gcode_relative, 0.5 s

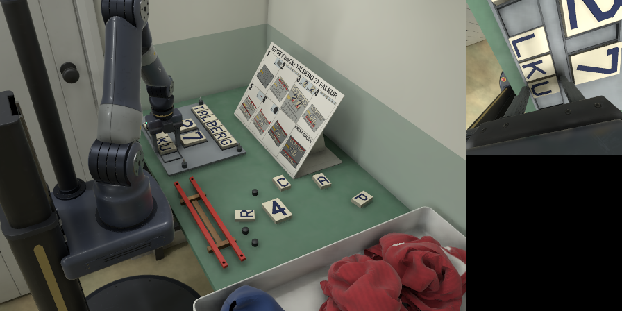R 273 269 33, 0 0 -100, 100 -2 0, 66. Base. Camera -82 -910 925, 36 70 -61, 89 -46 0

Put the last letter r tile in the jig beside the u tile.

G91 G1 X0.3 Y-0.6 Z10.2 A0.2 B-0.1 C0.0 S63.9
